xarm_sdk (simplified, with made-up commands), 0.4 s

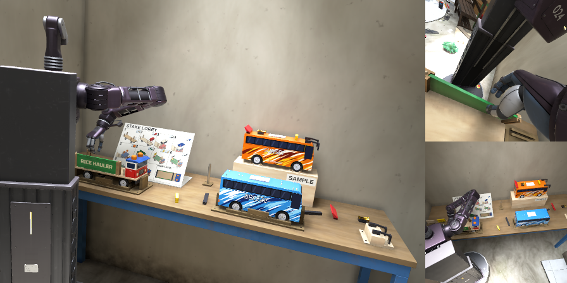R 272 -124 948, -1 -2 -100, -81 58 0, 23, tips 12 21 104, 20 57 105, 5 57 105, -8 34 55, -18 32 50. Base. Camera -1254 -436 1358, 97 -16 -20, -14 -98 11
arm.set_servo_cartesian([271.8, -123.5, 948.5, 180.0, -1.3, -125.7])
arm.set_gripper_position(246)
arm.move_thumb(12.1, 21.3, 104.1)
arm.move_index(19.6, 57.4, 105.2)
arm.move_middle(4.9, 57.1, 105.0)
arm.move_ring(-8.5, 33.5, 55.0)
arm.move_little(-17.9, 32.4, 49.8)
base.move(0.0, 0.0, 0.0)

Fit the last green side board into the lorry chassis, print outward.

arm.set_servo_cartesian([318.3, -91.1, 973.4, 180.0, -0.9, -151.5])
arm.set_gripper_position(251)
arm.move_thumb(12.2, 20.8, 104.1)
arm.move_index(19.6, 57.8, 105.2)
arm.move_middle(4.9, 57.5, 105.0)
arm.move_ring(-8.5, 33.5, 55.1)
arm.move_little(-17.7, 32.4, 49.6)
base.move(-0.1, -0.1, 0.0)
